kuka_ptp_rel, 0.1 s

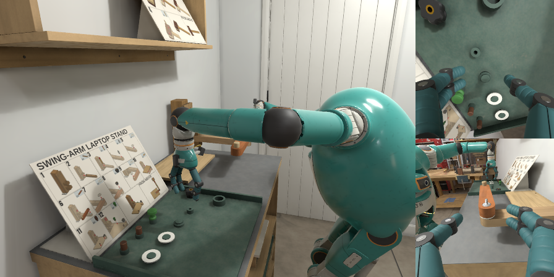R joints 48 56 -5 82 136 -90 19, 483 -220 180, -12 98 -17, 99 12 0, 70, tips 0 -44 145, 12 42 147, -12 43 147. L joints 82 98 -64 93 101 -86 -2, 460 482 106, 0 1 -100, -95 31 1, 62, tips 0 40 145, 12 -39 147, -12 -39 147. Torso joints 438. Base. Camera 39 1124 510, 45 -85 -29, -89 -46 -3

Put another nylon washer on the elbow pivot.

R: PTP_REL {A1 0.26, A2 -0.02, A3 -0.06, A4 -0.63, A5 -0.02, A6 -0.38, A7 -0.22}
R: GRIP(70.1)
L: PTP_REL {A1 -1.47, A2 0.01, A3 -0.24, A4 -3.71, A5 0.42, A6 0.85, A7 -5.20}
L: GRIP(62.2)
